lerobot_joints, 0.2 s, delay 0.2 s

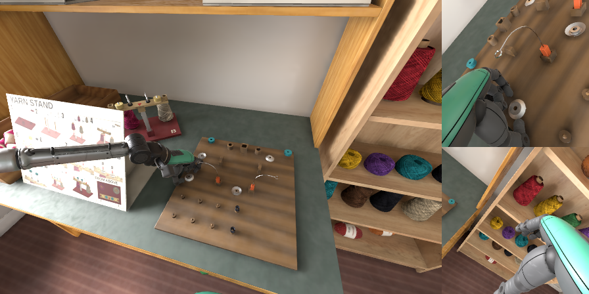R joints 50 91 7 118 97 -102 29, 352 -371 435, 0 0 -100, 100 0 0, 96, tips 15 -12 123, 21 106 124, 4 106 125, -13 107 122, -28 104 102. L joints 81 71 -102 112 69 -31 17, 457 212 9, -5 -7 -100, -83 55 0, 25, tips 16 -20 106, 16 -74 107, 7 -44 74, -10 -40 66, -22 -39 60. Torso joints 271. Base. Head 12 39. Camera 126 18 508, 70 17 -70, 21 -98 -2
{"right_j1.pos": 49.5, "right_j2.pos": 91.0, "right_j3.pos": 6.6, "right_j4.pos": 117.6, "right_j5.pos": 97.5, "right_j6.pos": -101.5, "right_j7.pos": 28.6, "right_grip.pos": 100, "right_thumb_x.pos": 14.9, "right_thumb_y.pos": -12.1, "right_thumb_z.pos": 123.0, "right_index_x.pos": 21.1, "right_index_y.pos": 105.7, "right_index_z.pos": 124.2, "right_middle_x.pos": 4.0, "right_middle_y.pos": 106.4, "right_middle_z.pos": 125.3, "right_ring_x.pos": -12.5, "right_ring_y.pos": 106.7, "right_ring_z.pos": 121.6, "right_little_x.pos": -28.1, "right_little_y.pos": 104.4, "right_little_z.pos": 102.2, "left_j1.pos": 80.7, "left_j2.pos": 71.0, "left_j3.pos": -102.2, "left_j4.pos": 112.4, "left_j5.pos": 68.9, "left_j6.pos": -31.1, "left_j7.pos": 17.0, "left_grip.pos": 26, "left_thumb_x.pos": 16.2, "left_thumb_y.pos": -19.5, "left_thumb_z.pos": 106.5, "left_index_x.pos": 16.4, "left_index_y.pos": -74.5, "left_index_z.pos": 107.3, "left_middle_x.pos": 6.6, "left_middle_y.pos": -43.7, "left_middle_z.pos": 73.7, "left_ring_x.pos": -10.0, "left_ring_y.pos": -40.4, "left_ring_z.pos": 66.0, "left_little_x.pos": -21.5, "left_little_y.pos": -38.9, "left_little_z.pos": 59.6, "t1.pos": 270.5, "forward.pos": 0.0, "left.pos": 0.0, "turn_left.pos": 0.0, "pan.pos": 12.3, "tilt.pos": 38.7}

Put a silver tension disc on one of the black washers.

{"right_j1.pos": 49.5, "right_j2.pos": 91.1, "right_j3.pos": 6.6, "right_j4.pos": 117.6, "right_j5.pos": 97.5, "right_j6.pos": -101.5, "right_j7.pos": 28.6, "right_grip.pos": 100, "right_thumb_x.pos": 14.9, "right_thumb_y.pos": -12.0, "right_thumb_z.pos": 123.1, "right_index_x.pos": 21.1, "right_index_y.pos": 105.6, "right_index_z.pos": 124.2, "right_middle_x.pos": 3.9, "right_middle_y.pos": 106.3, "right_middle_z.pos": 125.3, "right_ring_x.pos": -12.6, "right_ring_y.pos": 106.7, "right_ring_z.pos": 121.6, "right_little_x.pos": -28.2, "right_little_y.pos": 104.3, "right_little_z.pos": 102.2, "left_j1.pos": 80.3, "left_j2.pos": 70.8, "left_j3.pos": -102.4, "left_j4.pos": 112.0, "left_j5.pos": 68.4, "left_j6.pos": -30.6, "left_j7.pos": 17.2, "left_grip.pos": 25, "left_thumb_x.pos": 16.1, "left_thumb_y.pos": -19.5, "left_thumb_z.pos": 106.5, "left_index_x.pos": 16.3, "left_index_y.pos": -74.5, "left_index_z.pos": 107.3, "left_middle_x.pos": 6.6, "left_middle_y.pos": -43.7, "left_middle_z.pos": 73.5, "left_ring_x.pos": -10.1, "left_ring_y.pos": -40.2, "left_ring_z.pos": 65.2, "left_little_x.pos": -21.2, "left_little_y.pos": -38.9, "left_little_z.pos": 59.7, "t1.pos": 270.5, "forward.pos": 0.0, "left.pos": -0.1, "turn_left.pos": 0.0, "pan.pos": 12.4, "tilt.pos": 38.7}
